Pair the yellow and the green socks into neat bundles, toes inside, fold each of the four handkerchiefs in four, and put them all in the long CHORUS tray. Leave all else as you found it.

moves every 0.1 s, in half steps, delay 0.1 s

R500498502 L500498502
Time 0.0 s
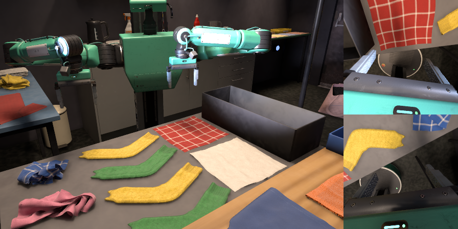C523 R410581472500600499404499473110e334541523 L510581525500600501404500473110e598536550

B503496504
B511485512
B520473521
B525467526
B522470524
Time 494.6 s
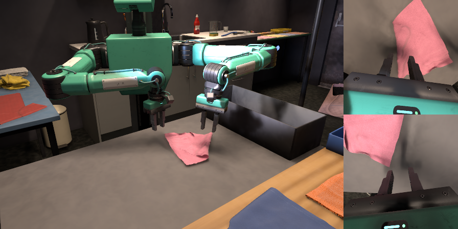C523 R484614488500600500430500429034e390563481 L532608468491599493409495542034e602551540

R524502512500524500500 L482496465505468495500
R522502510500520500500 L480498469503468495500
R520502509500516500500 L479502471504468497500
R517502507500514500500 L479508471504466499500
R516504507500514500500 L477512472502466500500
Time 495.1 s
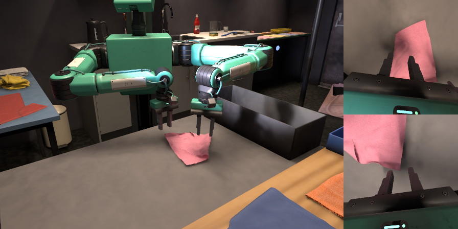C523 R490615490500600500417500444034e397564481 L527609459496600496401497514034e594550529

R515504505500512500500 L475514472502466498500
R515506505500512498500 L473516472504466497500
R515506505500512498500 L471518473504468497500e463502464
R513506504500514500500 L471522473502468500500
R511506504500514500500 L471524473502468500500
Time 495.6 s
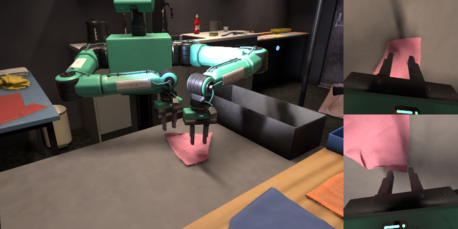C523 R495616491500600500411500455034e403565482 L520614450499600498402498481034e584551519

R509506505500512500500 L471524477504470499500
R507506503500510500500 L474520480504474497500
R504504501500508500500 L479514485502480498500
R502502502500506500500 L484510493500486500500
R500500502 L491504497
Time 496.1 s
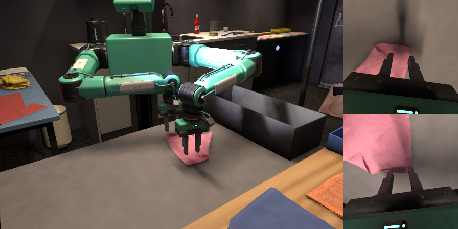C523 R497618491500600500407500462034e405566482 L515619445500600500408500461034e578553514

L496500501
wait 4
R498496502
hold
hold
hold
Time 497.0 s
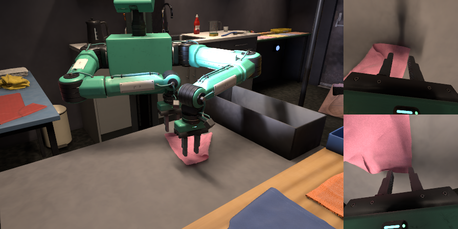C523 R497618491500600500407500463034e405566482 L514620445500600500408500460034e577554513

R504520487500502498500 L501522506500500498500
R510540476 L504542509500502498500
R509534480500502500500 L503536508
L502512502
hold
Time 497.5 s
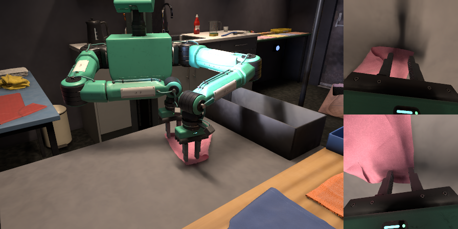C523 R499624488500600500407500464034e406570482 L515626446500600500408500461034e578557514

hold
R498500500
R498508500 L498504502
R498514500498500500500 L498512502
R498518500 L498516502
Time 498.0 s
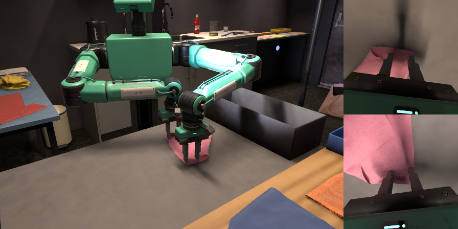C523 R498625488500600500407500464034e406570483 L515628446500600500408500461034e578558514

R498516502 L498516500
R498514502 L498512500
R498510502 L498510500
R498510502 L498510502
R498508502 L498508502
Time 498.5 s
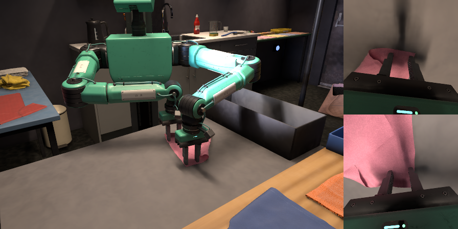C523 R499628488500600499407499464034e406571483 L515630446500600500408500461034e577559514

hold
R498506502 L498506502
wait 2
R498506502502500498490 L498506502500500500490
R498504502502500498490 L498506502500500500490
R498504502502500500490 L498504502500500500490
R498504502502500500490 L498504502500500500490
